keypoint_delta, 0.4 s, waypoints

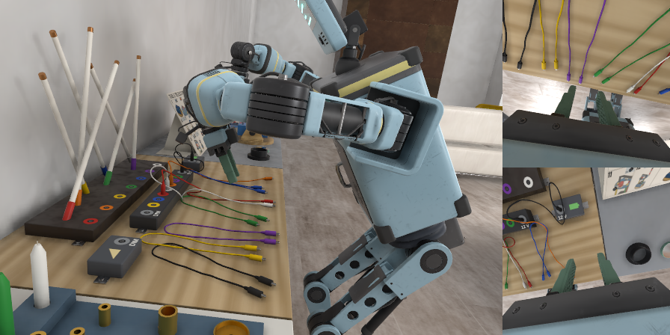R -56 172 1456, -10 100 0, 6 1 100, 42. L -21 274 884, 42 90 -3, 7 0 100, 39. Base. Camera 421, 2 27 96, 100 -9 0

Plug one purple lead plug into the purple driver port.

R500500500 L528543457563457501562457492 B499500500
